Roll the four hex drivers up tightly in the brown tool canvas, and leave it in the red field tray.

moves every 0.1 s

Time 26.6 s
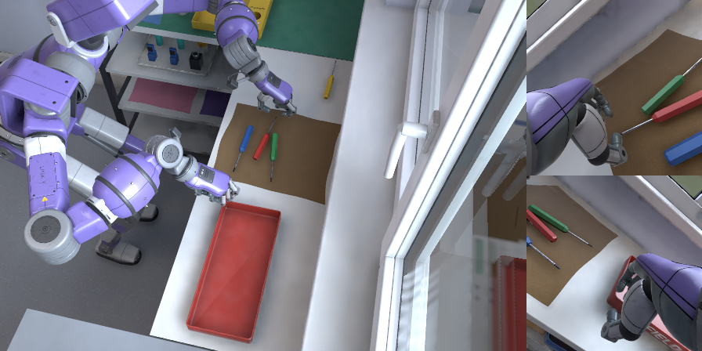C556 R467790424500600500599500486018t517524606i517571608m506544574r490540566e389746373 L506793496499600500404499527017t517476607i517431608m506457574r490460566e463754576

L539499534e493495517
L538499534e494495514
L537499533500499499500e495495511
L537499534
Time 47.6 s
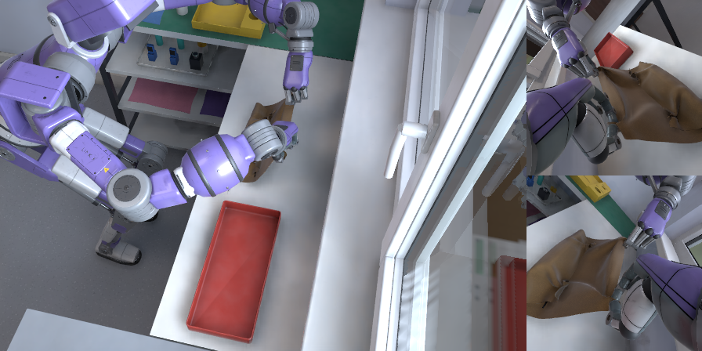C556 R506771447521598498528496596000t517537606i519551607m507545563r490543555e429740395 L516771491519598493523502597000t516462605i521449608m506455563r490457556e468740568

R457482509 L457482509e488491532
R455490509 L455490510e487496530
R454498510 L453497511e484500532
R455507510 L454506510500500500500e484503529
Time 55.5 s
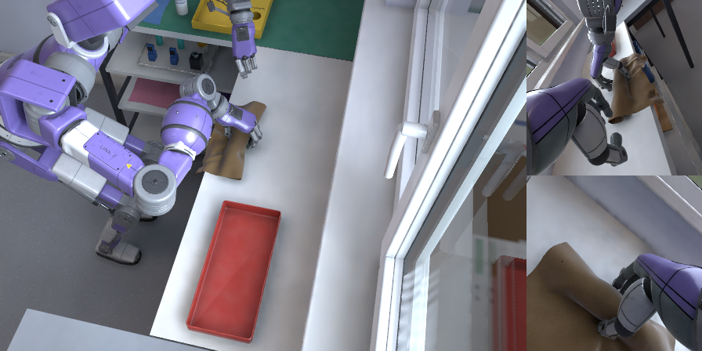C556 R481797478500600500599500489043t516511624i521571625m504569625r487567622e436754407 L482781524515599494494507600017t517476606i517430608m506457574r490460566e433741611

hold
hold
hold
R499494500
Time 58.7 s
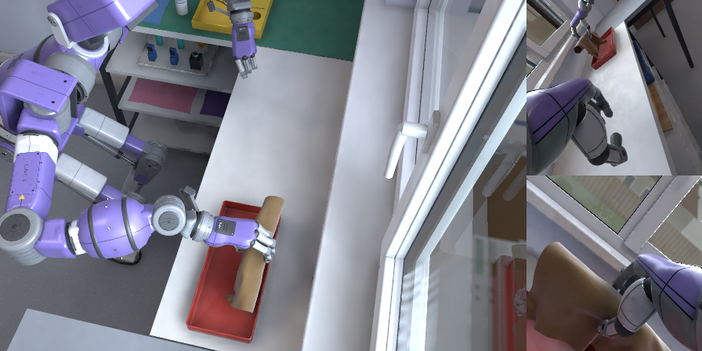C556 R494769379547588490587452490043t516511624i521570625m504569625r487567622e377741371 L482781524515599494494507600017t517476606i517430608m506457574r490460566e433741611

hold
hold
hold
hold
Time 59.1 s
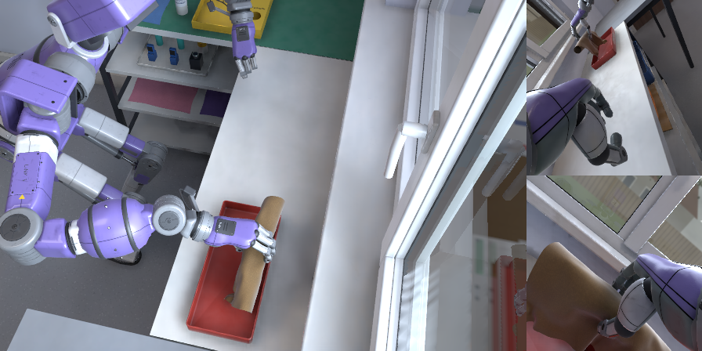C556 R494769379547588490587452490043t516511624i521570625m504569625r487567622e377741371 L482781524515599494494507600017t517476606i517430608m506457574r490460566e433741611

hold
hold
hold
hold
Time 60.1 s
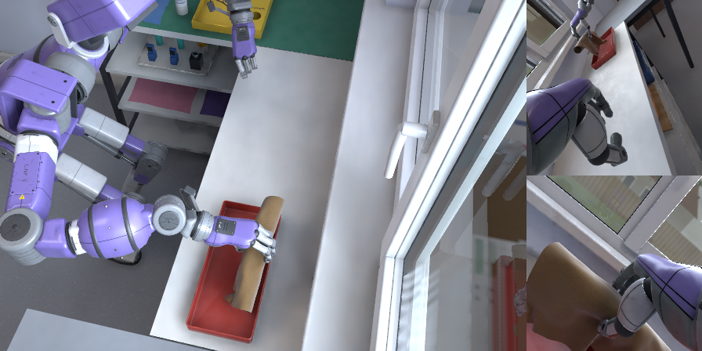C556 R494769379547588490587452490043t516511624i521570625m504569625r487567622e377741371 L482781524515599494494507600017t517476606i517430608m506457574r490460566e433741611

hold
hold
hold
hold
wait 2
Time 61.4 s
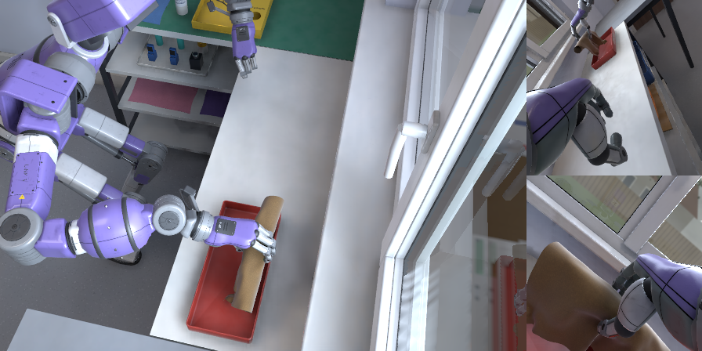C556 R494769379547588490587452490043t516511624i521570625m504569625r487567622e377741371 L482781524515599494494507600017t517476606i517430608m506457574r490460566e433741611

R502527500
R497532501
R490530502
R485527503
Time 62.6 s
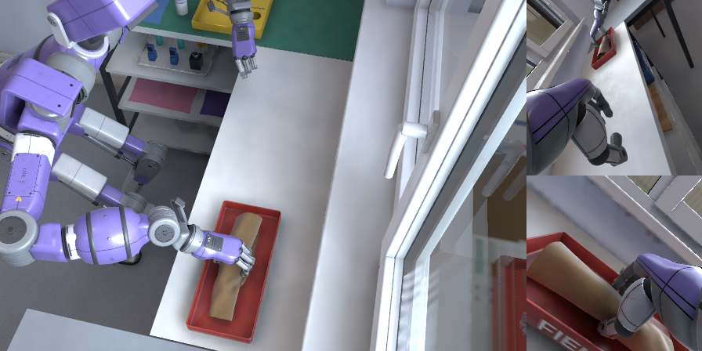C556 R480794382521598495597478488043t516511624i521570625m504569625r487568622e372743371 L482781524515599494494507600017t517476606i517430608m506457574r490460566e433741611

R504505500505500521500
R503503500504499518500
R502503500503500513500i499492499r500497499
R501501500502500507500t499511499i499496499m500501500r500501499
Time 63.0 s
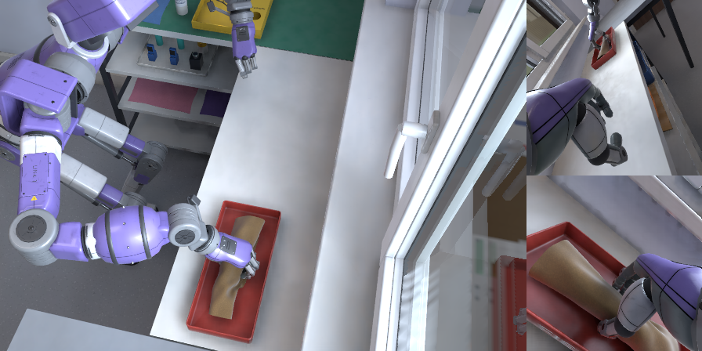C556 R480796382498600500599502488043t516511624i521571625m504569625r487568622e383744372 L482781524515599494494507600017t517476606i517430608m506457574r490460566e433741611

Rt499505500i500505500m500508500r500509500
Rt499501500i500510500m500512500r501512500
Rt499499500i500509500m500511500r501512500
Ri500507500m500506500
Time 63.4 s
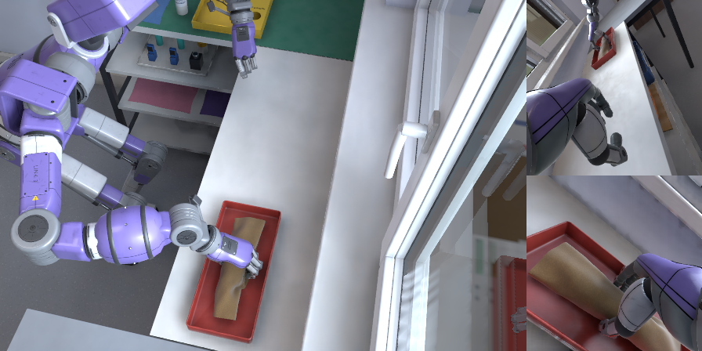C556 R480795382497600501599503488053t515512624i521581625m504581625r488581622e384744372 L482781524515599494494507600017t517476606i517430608m506457574r490460566e433741611

Ri500502500r500503500
hold
hold
hold
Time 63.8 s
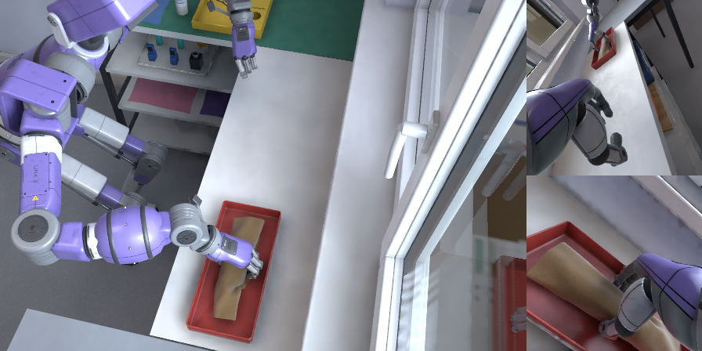C556 R480795382497600501599503488055t515511624i521582626m504582625r488582622e384744372 L482781524515599494494507600017t517476606i517430608m506457574r490460566e433741611

R500492500
R500482500
R500474500
R498470500
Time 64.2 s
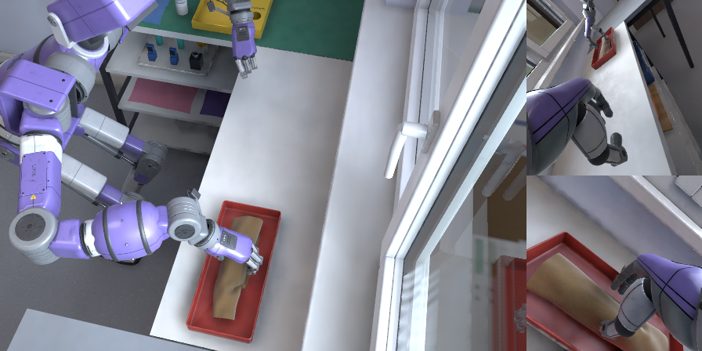C556 R480787382497600501599503488055t515511624i521582626m504582625r488582622e384742372 L482781524515599494494507600017t517476606i517430608m506457574r490460566e433741611

R489468503
R479467505
R471470506
R469474507
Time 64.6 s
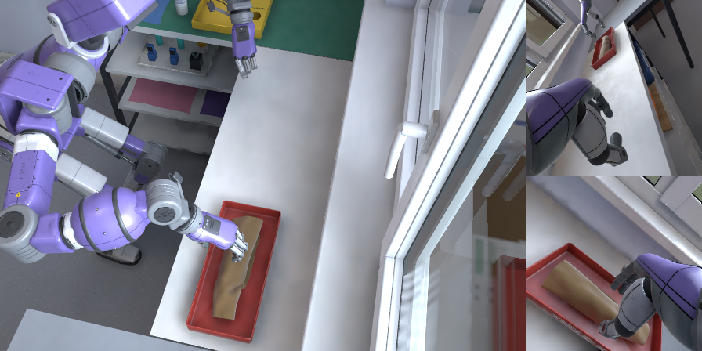C556 R470774384498600500599502488055t515511624i521582626m504582625r488582622e377739371 L482781524515599494494507600017t517476606i517430608m506457574r490460566e433741611

R473478506
R481484504
R490492502
R497498501
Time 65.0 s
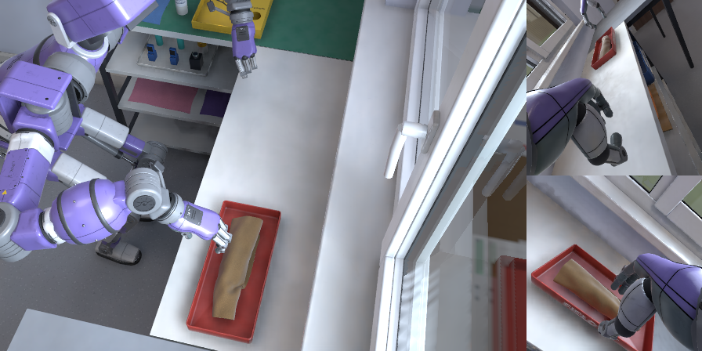C556 R463768386497600501599503488055t515511624i521582626m504582625r488582622e370737371 L482781524515599494494507600017t517476606i517430608m506457574r490460566e433741611

hold
hold
hold
hold
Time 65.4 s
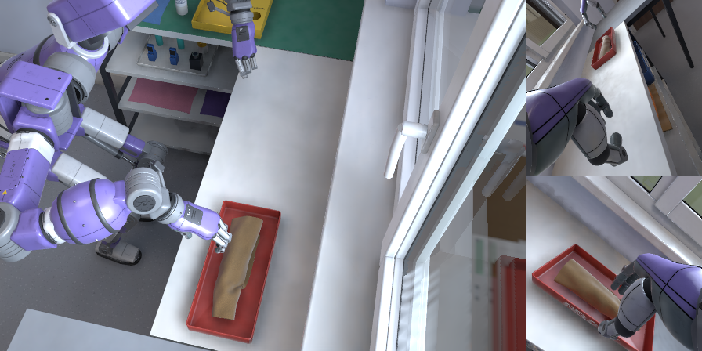C556 R463768386497600501599503488055t515511624i521582626m504582625r488582622e370737371 L482781524515599494494507600017t517476606i517430608m506457574r490460566e433741611

hold
hold
hold
hold
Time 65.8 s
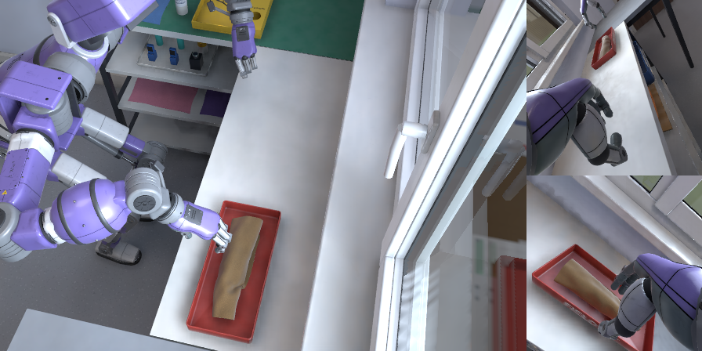C556 R463768386497600501599503488055t515512624i521582626m504582625r488582622e370737371 L482781524515599494494507600017t517476606i517430608m506457574r490460566e433741611

done
